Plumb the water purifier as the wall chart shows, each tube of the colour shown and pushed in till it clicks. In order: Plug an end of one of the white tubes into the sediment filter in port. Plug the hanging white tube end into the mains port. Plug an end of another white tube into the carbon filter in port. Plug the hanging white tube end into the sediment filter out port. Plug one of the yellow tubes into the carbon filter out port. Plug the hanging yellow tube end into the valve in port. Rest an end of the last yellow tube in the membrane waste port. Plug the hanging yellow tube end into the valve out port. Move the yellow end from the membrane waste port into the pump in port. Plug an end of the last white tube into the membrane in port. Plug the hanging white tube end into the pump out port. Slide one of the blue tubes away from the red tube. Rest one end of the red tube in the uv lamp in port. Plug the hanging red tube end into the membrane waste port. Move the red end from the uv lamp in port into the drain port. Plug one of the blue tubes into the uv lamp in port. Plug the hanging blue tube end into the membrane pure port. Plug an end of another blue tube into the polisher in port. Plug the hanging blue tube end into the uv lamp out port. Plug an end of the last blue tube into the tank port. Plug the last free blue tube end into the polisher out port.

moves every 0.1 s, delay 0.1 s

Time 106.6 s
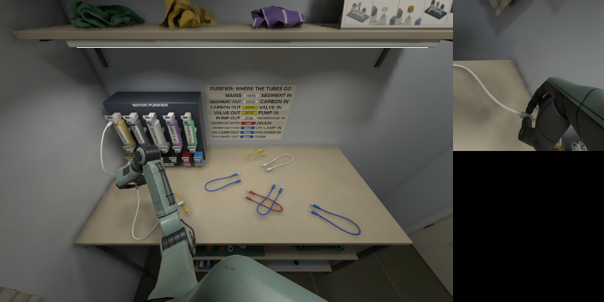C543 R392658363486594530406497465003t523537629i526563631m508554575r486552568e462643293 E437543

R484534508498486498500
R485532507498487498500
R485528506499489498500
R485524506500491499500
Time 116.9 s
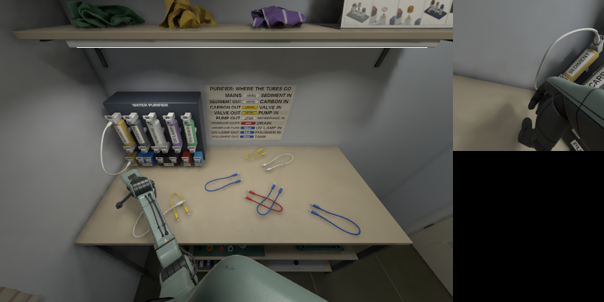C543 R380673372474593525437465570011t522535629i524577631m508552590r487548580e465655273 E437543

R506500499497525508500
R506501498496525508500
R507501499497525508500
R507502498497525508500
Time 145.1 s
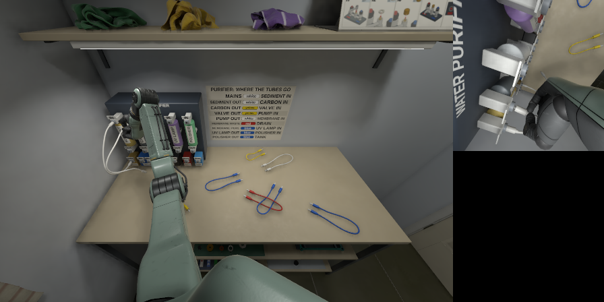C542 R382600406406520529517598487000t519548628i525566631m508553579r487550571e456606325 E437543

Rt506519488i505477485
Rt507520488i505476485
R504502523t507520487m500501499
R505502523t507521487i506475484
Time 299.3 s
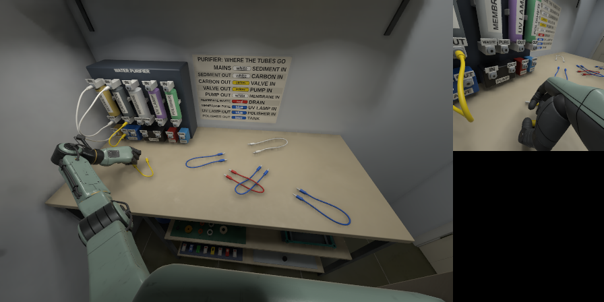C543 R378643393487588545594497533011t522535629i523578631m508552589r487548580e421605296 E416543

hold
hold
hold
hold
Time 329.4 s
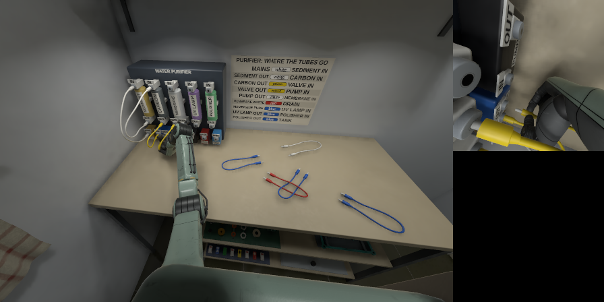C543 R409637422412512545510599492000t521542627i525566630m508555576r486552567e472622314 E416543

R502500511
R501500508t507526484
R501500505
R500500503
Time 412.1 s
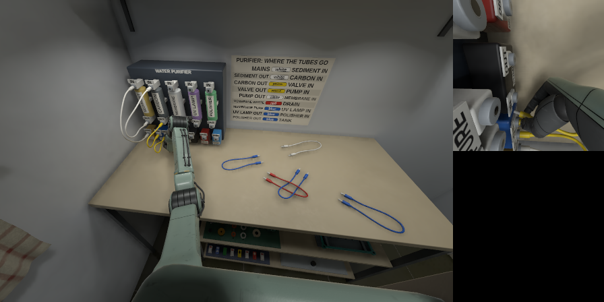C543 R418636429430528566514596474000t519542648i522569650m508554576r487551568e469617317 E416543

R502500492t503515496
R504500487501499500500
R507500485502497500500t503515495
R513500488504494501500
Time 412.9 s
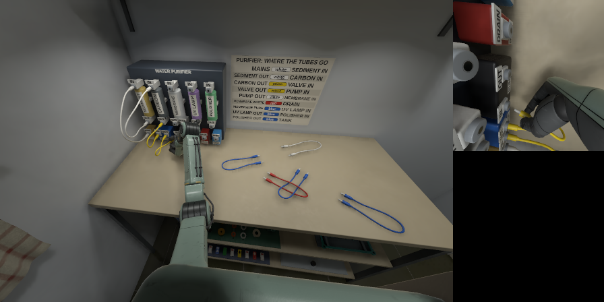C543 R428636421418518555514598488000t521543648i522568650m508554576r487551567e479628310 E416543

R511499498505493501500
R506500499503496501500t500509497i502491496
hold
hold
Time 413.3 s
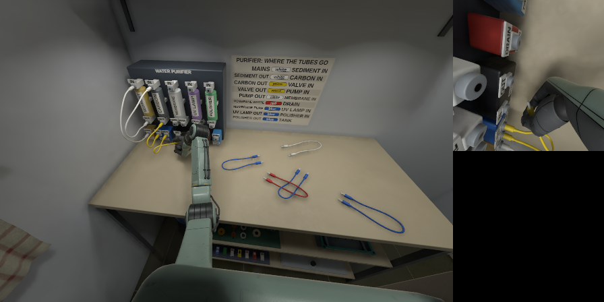C543 R431636420414515550514599494000t521549647i523563648m508554576r487551567e481629310 E416543

Ri501492497
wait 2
Ri501491497
hold
Rt500509497
hold
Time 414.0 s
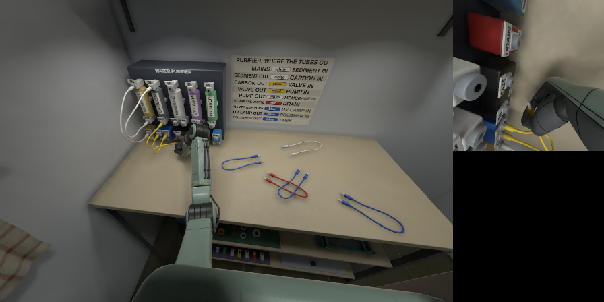C543 R431636420415515550514599494000t521549647i522563649m508554576r487551567e481629310 E416543

hold
R497500501498503500500t500505498i501495498
R493499501496505499500t501500500i500499500
R487499502494508498500t500499500i500501500
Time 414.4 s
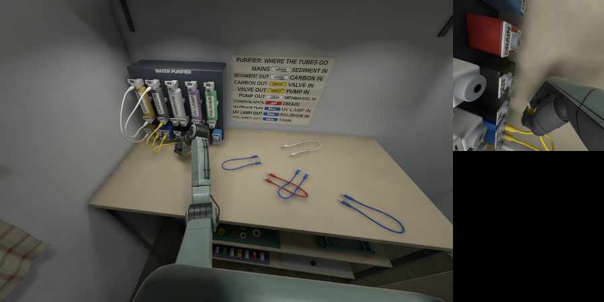C543 R431636420415515551514599492000t521549647i522563649m508554576r487551567e481629310 E416543

R483499503493511498500
R482498504492513498500t500499500i500502500m500500501r500500501
R483498506493512498500t499493501i499507501m500501504r500498506
R488499509495507498500t499489501i498511501m500499508r500497508
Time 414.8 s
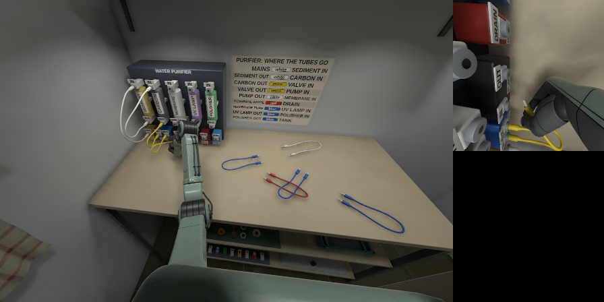C543 R423636422426525563514597478000t521546647i522566649m508554577r487551568e473624312 E416543

R494499512497504499500t499487501i498512501m500499505r500497508
R498499511i499509500m500499507r500499506
R499500508m500498505r500500504
Rm500499504
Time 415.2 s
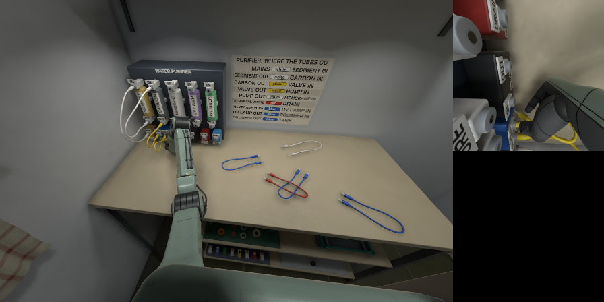C543 R421636427430528566514596474013t520534648i521578650m508553584r487548577e471620315 E416543

Rm500500502
Rm500501502r500500501
hold
hold
hold
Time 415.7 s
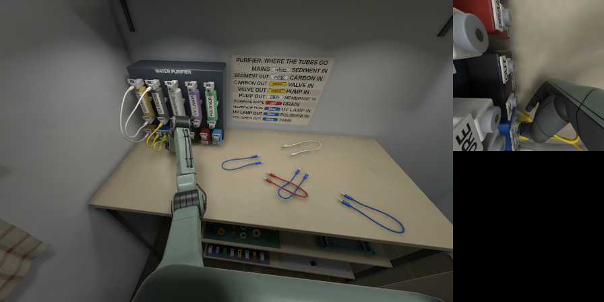C543 R421636428430528566514596474015t520532648i521580650m508553590r487548580e471619316 E416543

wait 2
R499501501504498499500t500496500i499504500
R497503502508496498500t500494500i499506500
R494503502506497498500
R492502502t500497500
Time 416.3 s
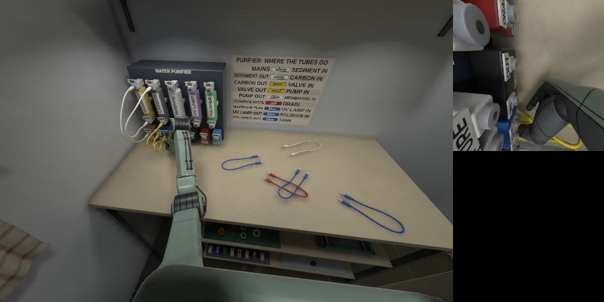C543 R420636428428525565517597481022t520528648i520585650m508553590r487548580e471621315 E416543

R492502502i500501500
R493501502
R496501501
hold
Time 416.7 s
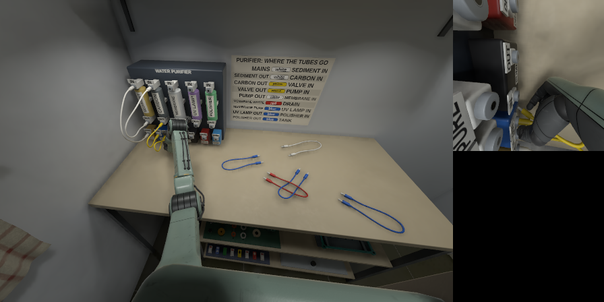C543 R417637429428525565517597482025t519526648i520586650m508553590r487548580e469620315 E416543

R500499500
hold
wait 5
R499500500t500503500i500497500
Rt500505500i500496500
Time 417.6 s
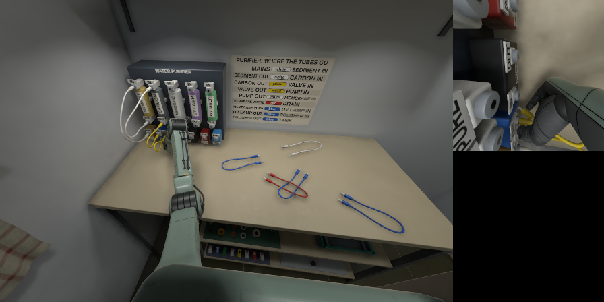C543 R417637429428525565517597482025t519526648i520586650m508553590r487548580e469620315 E416543

R500499501i500496500
Rt500504500i500496500
R502499500t500503500i501496500
R502499499t500503500i501495500
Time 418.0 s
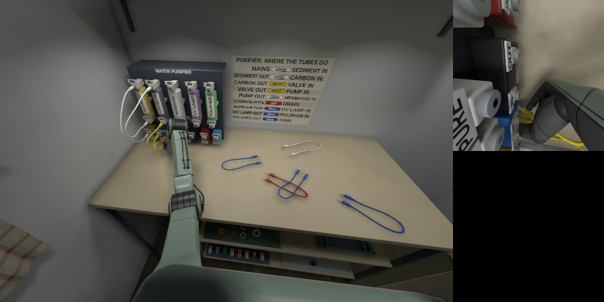C543 R417637430428525565517597482017t520531648i520582650m508553590r487548580e469619315 E416543

R502498499t500503500i500501500
R502498499t500504500i499502500
R502499500
R502499500t500504500
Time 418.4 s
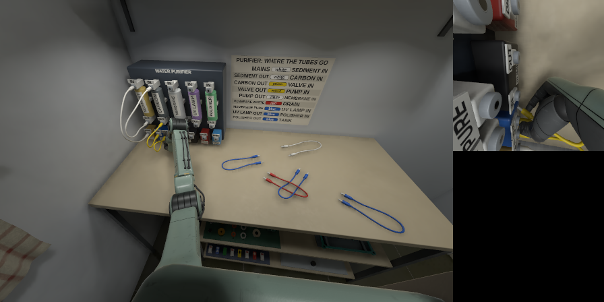C543 R418636429428525565517597482013t520535649i520581650m508553590r487548580e469620315 E416543

Rt500504500
hold
Rt500503500
Rt499503500
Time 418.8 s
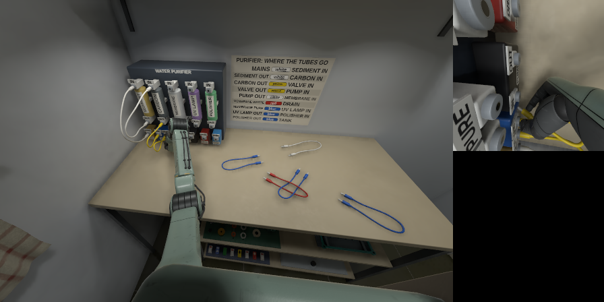C543 R418636429428525565517597482009t520539649i520581650m508553590r487548580e470620315 E416543

Rt499503500
Rt500503500
Rt500504500
Rt501503499i501495499
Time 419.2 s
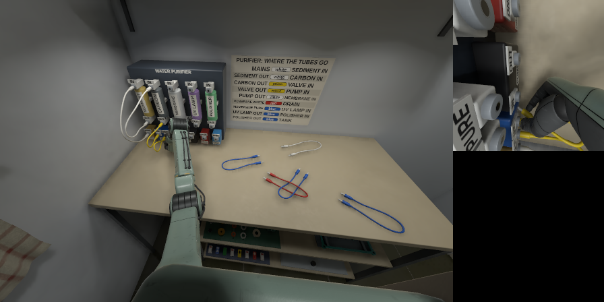C543 R418636430428525565517597482006t520542649i520581650m508553590r487548580e470620315 E416543

Rt500506498i501492499m500500498r500500498
Rt500506498i501492499m500500497r500501497
Rt500506498i501493499m500500496
Rt501508498i501493498r500500497
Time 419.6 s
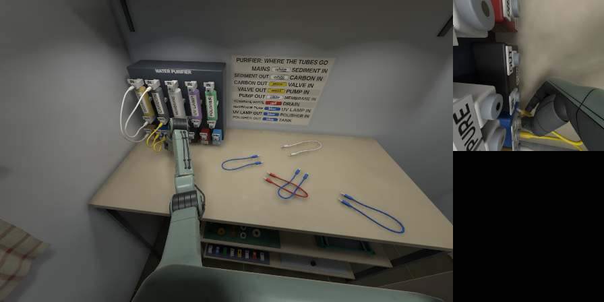C543 R418636430428525565517597482000t520546648i521576650m508553588r487549578e470620315 E416543

Rt501509497i501492498m500500497r500500498
Rt501510497i501491498r500500498
Rt501512496i501490497
Rt501512496i502489497m500500499r500500499
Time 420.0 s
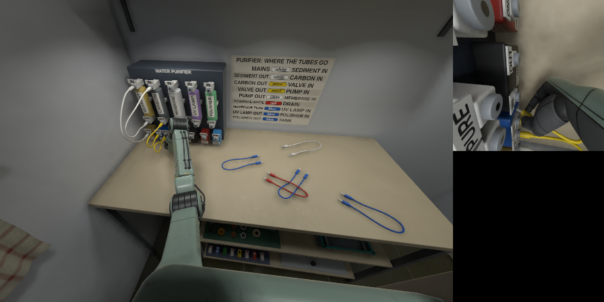C543 R418636429428525565517597482000t520546648i521575650m509553584r487549575e470620315 E416543

Rt501514495i502488496m500500499r500501499
hold
Rt502515495i502486496m500500498r500500499
Rt502516494i502486495r500500499
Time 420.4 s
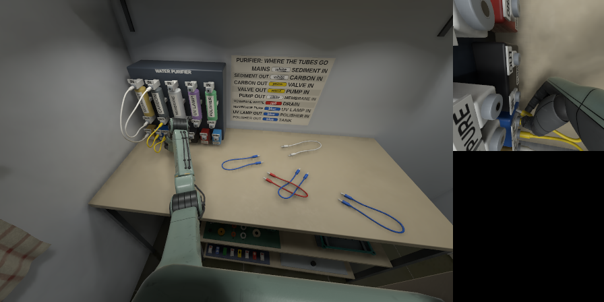C543 R418636430428525565517597482000t520547648i521575649m509553583r487550574e470620315 E416543

Rt502517494i502485495
Rt503518494i503484495r500500499
Rt503519493i503483494m500500499
Rt503520492i503482494r500500499
hold
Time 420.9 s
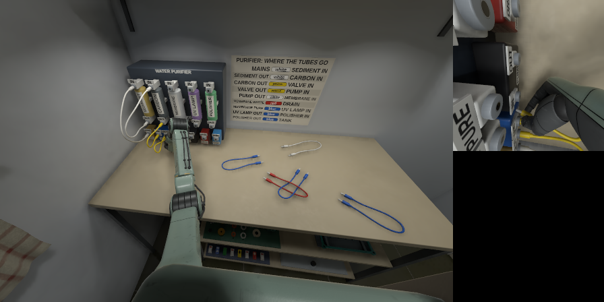C543 R418636430428525565517597482000t520547648i522574649m509553581r487550572e470620315 E416543

Rt503522491i503480493m500500499r500501499
hold
Rt503523491i503478492m500500499r500501499
Rt504524490i504477491r500500499
Rt504525489i504476491
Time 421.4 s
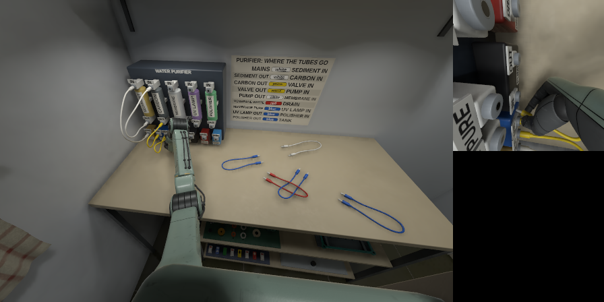C543 R418636430428525565517597482000t520547648i521574649m509553580r487551571e470620315 E416543

Rt504523490i503479492m499500498r500500498
Rt503521492i502481493m500501497r500501498
Rt504526489i504477491
Rt505529487i505473489r500501499
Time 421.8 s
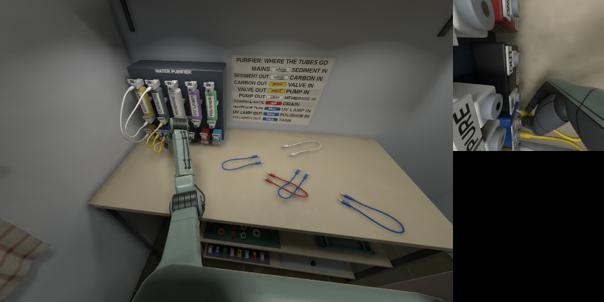C543 R418636430428525565517597482000t520547648i521574649m508554577r487551569e470620315 E416543

Rt504526489i504477491m500500499r500500499
Rt505530486i505472488
Rt506532485i505471487
R500500499i506470487
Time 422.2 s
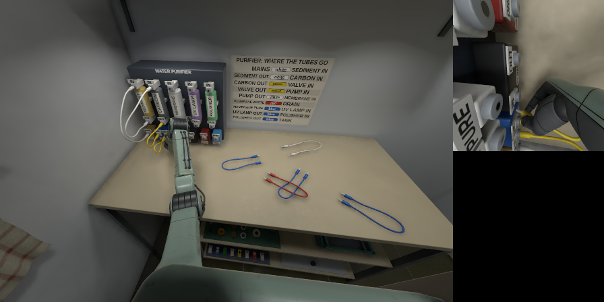C543 R418636430428525565517597482000t520547648i521574649m509554576r487552568e470620315 E416543

R502500498t506533484i506469487m500500501r500500501
R504500495t506534483i506469486
R506499493t505530487i505473489
R507497492t504522491i503479492m500500498r500500499
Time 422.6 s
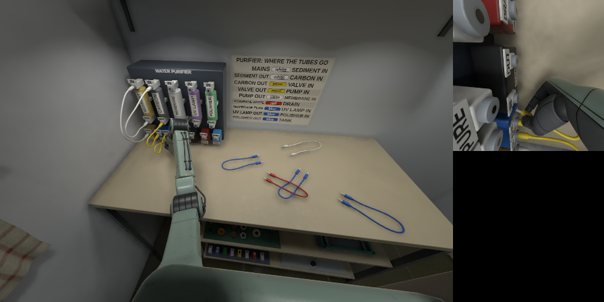C543 R419636428428525565517597482000t520548648i521574649m509554577r487552568e470621314 E416543

R507497491501499500500t504520492i503481493
R509498492502498500500m500500499
R511499493503496500500
R512499495504494501500
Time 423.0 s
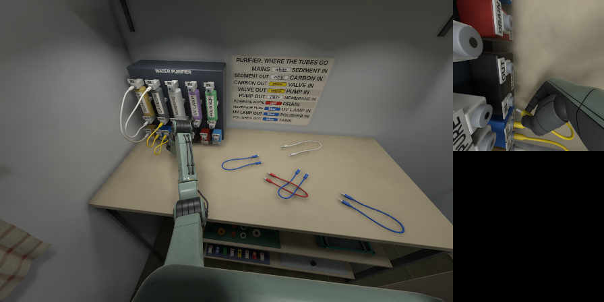C543 R423635424427524564517597484000t520548648i521574649m509554575r487551567e472625312 E416543

R513499496506491501500
R514501496507490500500
R514500497507491500500
R512500497505492501500
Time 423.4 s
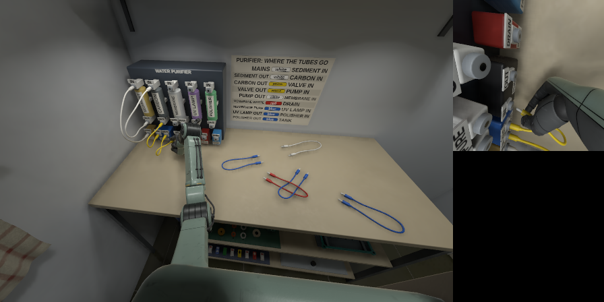C543 R428635422419518556518598495000t521548648i521575649m509554575r487551567e477629310 E416543

R508501497503494501500
R505500499502497500500
hold
hold
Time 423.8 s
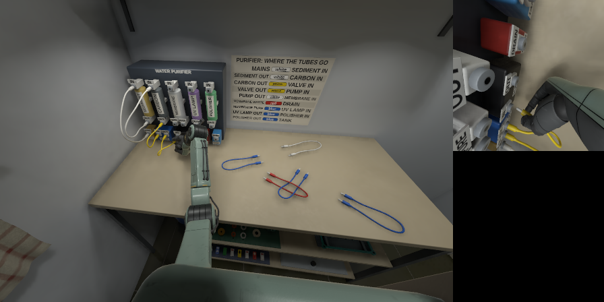C543 R431635421415515551518598501000t521548648i521575649m509554575r487551567e481630309 E416543

hold
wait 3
R500500502502496498500
R500500505504494496500
R501500507504495497500
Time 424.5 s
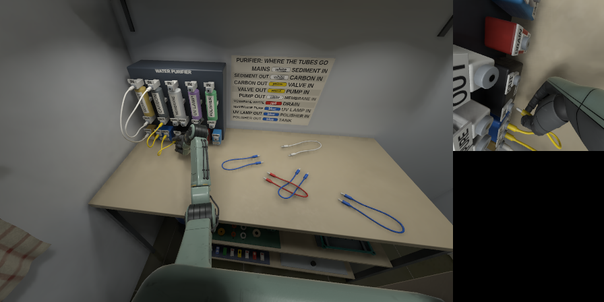C543 R431635422413516547520598505000t521548648i521575649m509554575r487551567e481629311 E416543

R501500506502497498500
R501499505t503522491i504478492
R501499504t502520492i503480493
Rt503522491i504478492
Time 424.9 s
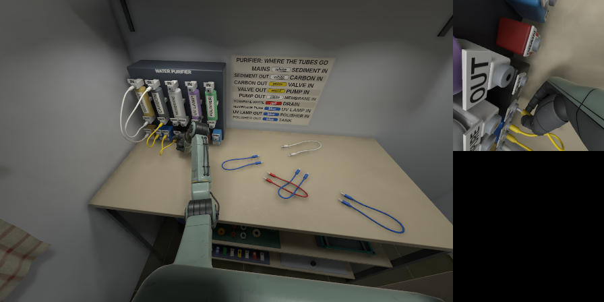C543 R431635425412516545522597507000t521548648i521575649m509554575r487551567e481627312 E416543

Rt503520492i503481493
hold
hold
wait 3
R501500500
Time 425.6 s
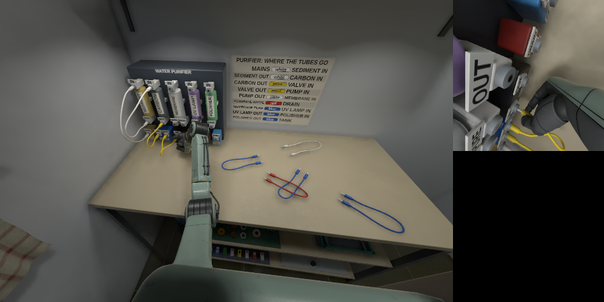C543 R431635425412516546522597507000t520548648i521575649m509554575r487551567e481626313 E416543

R502500501
R502500501
R502500502
R503499502t503525490i504476491
